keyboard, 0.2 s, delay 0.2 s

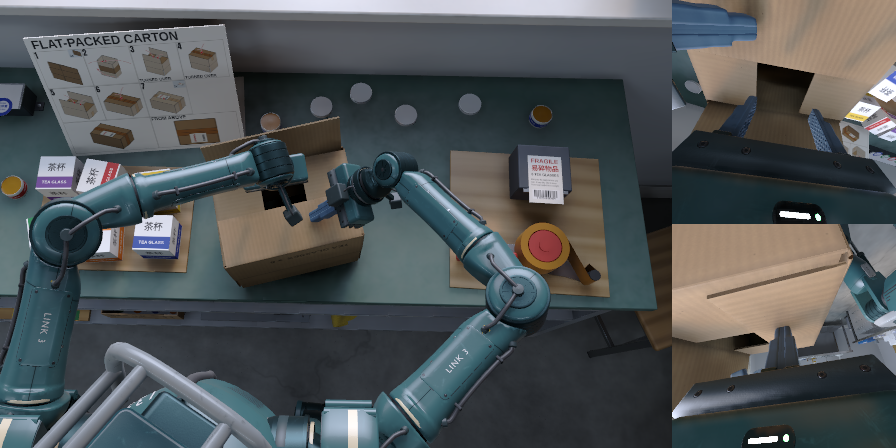R -37 1041 349, -67 73 -15, 24 2 -97, 0. L -112 997 405, -5 96 26, -98 0 -18, 73. Base. Camera 1265, 0 95 30, 100 0 0

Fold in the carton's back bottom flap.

L> a8 r16 w4 i2 e8 l1 x13
